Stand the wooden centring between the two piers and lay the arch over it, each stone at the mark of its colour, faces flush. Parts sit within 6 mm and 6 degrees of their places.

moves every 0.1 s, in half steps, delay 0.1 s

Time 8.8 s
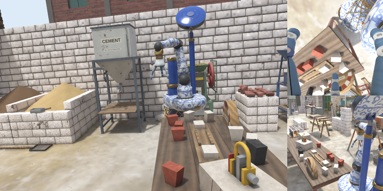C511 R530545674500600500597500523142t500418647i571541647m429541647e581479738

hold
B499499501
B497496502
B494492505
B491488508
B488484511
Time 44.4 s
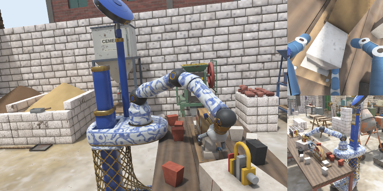C511 R575608481503570571599505490083t500438647i537522646m463522646e540530503

R510434437494508499500
R528422453490512499500
R548420475486516499500
R573434505484518499500
R591456528484518501500
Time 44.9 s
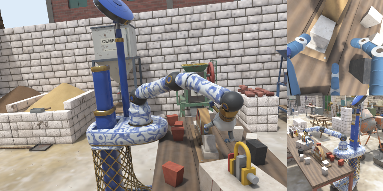C511 R581590468509575566598504482083t500438647i537522647m463522647e536533498

R602474539486518501500
R606486540486518501500
R604498539484518501500
R604508539484518501500
R602520539484518501500
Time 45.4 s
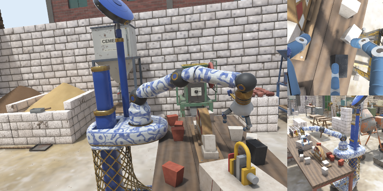C511 R604584475516583554595503468083t500439647i537522647m463522647e544531506

R596536535486518503500
R577552531488514503500
R559562525490510501500
R536558519494506501500
R519548512
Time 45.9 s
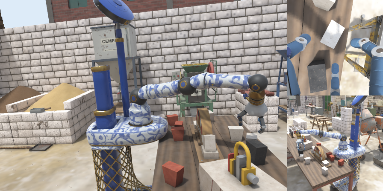C511 R628594485520589540589500454082t500439647i537522647m463522647e553543512

R509528505500502498500
hold
hold
R500500500
hold
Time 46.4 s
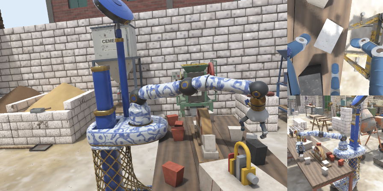C511 R631601487521590539588499453082t500439647i537522647m463522647e554544514

hold
R503524508498500502500
R505548514e512504523
R508564519
R508564517
R507554515
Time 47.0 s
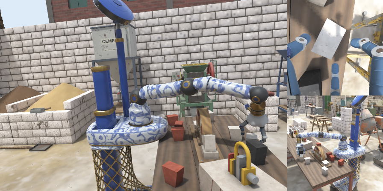C511 R632609489520590538588500453082t500439647i537522647m463522647e557545517

R507542513
R505524508
hold
hold
hold
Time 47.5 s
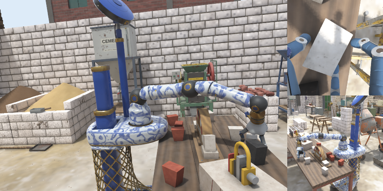C511 R633619492520590538588500453082t500439647i537522647m463522647e558548518

hold
Rt500513500i492495500m508495500
Rt500520500i491495503m509495503
Ri482489496m518489496
Rt500514499i480488493m520488493
Rt500518497i480488492m520489492
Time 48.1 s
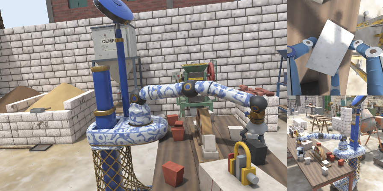C511 R633619492520590538588500453054t500453647i525515647m475515647e558548518

Rt500522495i482488490m518488490
Rt500527494i485485490m515485490
Rt500531492i487482490m513481489
Rt500534490m510477488
Rt500535489
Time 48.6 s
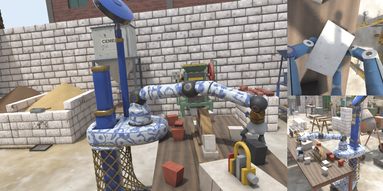C511 R634619492520590538588500453040t500454647i513514642m487513642e558548518

Ri490483491
hold
R500494500
R500476500
R498452500
R496428504498500500500
R495410509496498502500
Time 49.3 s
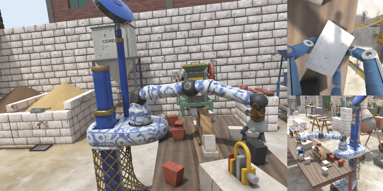C511 R634614492521590538588500453039t500454647i512514642m487513642e558546518

R492398521489496507500
R487392531483494510500
R482396548475492512500
R477402558471490515500
R471414573469490517500e492420607
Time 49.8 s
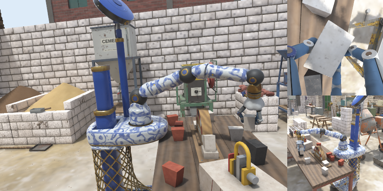C511 R631590497514595527590499456039t500454647i512514642m487513642e557527529

R466426584467490517500e485426616
R460442594467490517500
R459456598467490515500
R455470603467490515500
R455480605467490515500
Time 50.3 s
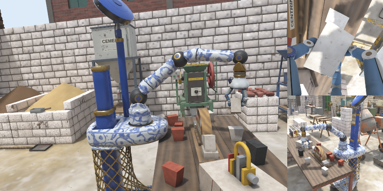C511 R622573519500600499593500464039t500454647i512514642m487513642e550507558

R454488607465490515500
R456492607465492515500
R456498607465492513500
R456502607465490513500e459504594
R454508609465490513500e460514594
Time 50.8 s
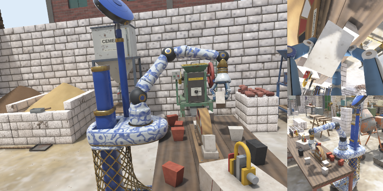C511 R611570542491596472596501471039t500454647i512514642m487513642e538500584

R456514607465492511500e464522588
R455524605465492511500e468532585
R455532601465490511500e472542583
R460546592467490509500e477554580
R464560586467492507500
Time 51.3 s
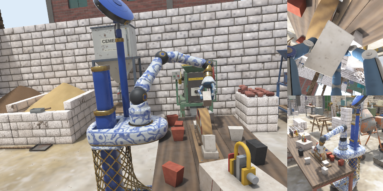C511 R599575571486579440598502480039t500454647i512514642m487513642e528506607

R466574567470494507500
R468588549474494506500
R476586518482494506500
R483574494488496503500
R490558479
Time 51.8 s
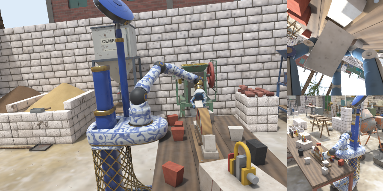C511 R591593586486561422599503485039t500454647i512514642m487513642e525523624

R494540476
R497520484
hold
hold
hold
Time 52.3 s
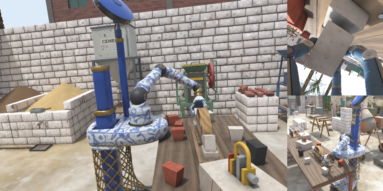C511 R589605582487559420599503486039t500454647i512514642m487513642e526528625

R502502496500502502500
R501510490500504502500
R501514486500506502500
R499514484
R499514486
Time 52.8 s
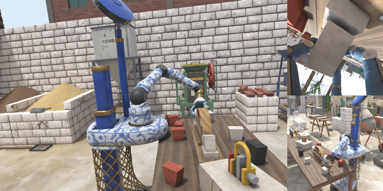C511 R589607580484559421598504483039t500454647i512514642m487513642e528529625

R499512490
hold
R500500498
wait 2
Rt500479499i510506499m490506499
Rt500469496i509505498m491505498
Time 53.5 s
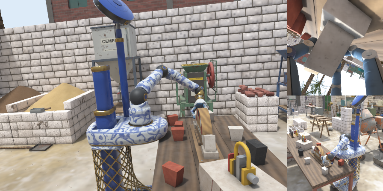C511 R589609578484559421598504483039t500454647i512514642m487513642e529530625

Rt500469495i509505497m491505497
Rt500483497i512506500m488507500
Rt500505502i518507504m482508504
Rt500513503i514504505m487504505
Rt500513502i509501504m492501504
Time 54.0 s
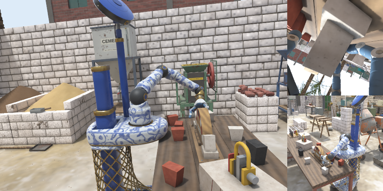C511 R589609578483559421598505483081t500424644i528521641m472521641e529530625

Rt500508501i504499503m497499503
hold
hold
R504488518i500499501
R504472538502500500500
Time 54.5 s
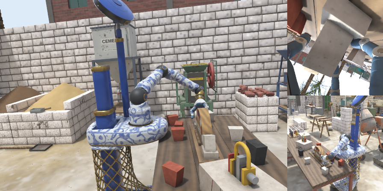C511 R589609578483559421598505483083t500438647i537522646m463522646e529530625

R490458547510502497500
R472450545520506494500
R447448531527508491500e442416483
R427452519529508491500
R419456510527508491500
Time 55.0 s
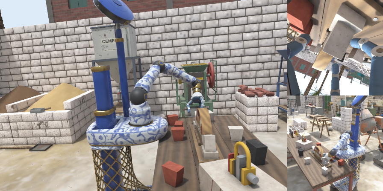C511 R584599589484569429598503480082t500438647i537521647m463522646e522519623

R424462503525508492500
R436470500520506494500
R448478501512504497500
R470488501
hold
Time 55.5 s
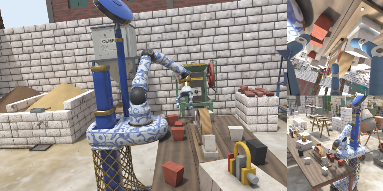C511 R567591590486582445597500476082t500438647i537521647m463522646e505498612

hold
hold
hold
B497493499
B491482499
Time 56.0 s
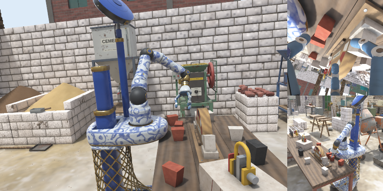C511 R565590591486583445597500476082t500438647i537521647m463522646e504497611

B486471498
B484467498
B486470498
B490478498
hold
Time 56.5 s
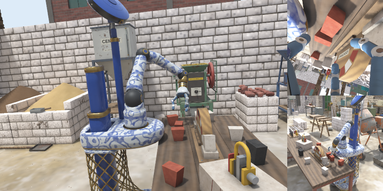C511 R558590579486582445597500475082t500438647i537521647m463522646e497497599

hold
hold
hold
hold
hold
